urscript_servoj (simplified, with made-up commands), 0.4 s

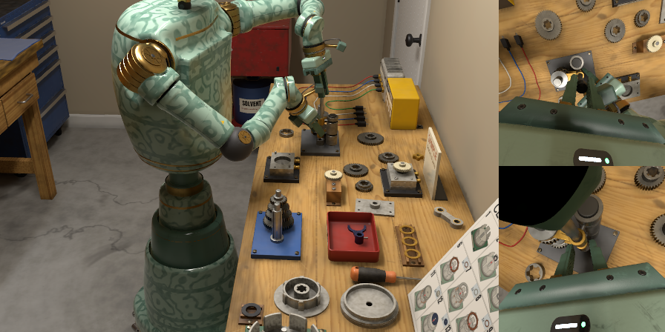R joints 52 -7 -78 92 51 -88 61, 386 206 66, 36 49 -80, 80 -61 -1, 29. L joints 99 58 -92 132 111 -102 99, 399 215 195, 25 -3 -97, -13 -99 0, 18. Torso joints 383. Base. Camera 891 -1459 893, -36 80 -48, 92 40 -2
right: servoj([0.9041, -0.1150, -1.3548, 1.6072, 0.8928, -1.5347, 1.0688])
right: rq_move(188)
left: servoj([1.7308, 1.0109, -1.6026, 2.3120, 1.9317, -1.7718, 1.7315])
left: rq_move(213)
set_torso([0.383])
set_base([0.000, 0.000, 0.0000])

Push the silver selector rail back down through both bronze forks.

right: servoj([0.9033, -0.0274, -1.3481, 1.8101, 0.9579, -1.6760, 1.1742])
left: servoj([1.7330, 1.0102, -1.6024, 2.3128, 1.9342, -1.7737, 1.7335])
left: rq_move(255)
set_base([0.000, 0.000, -0.0001])
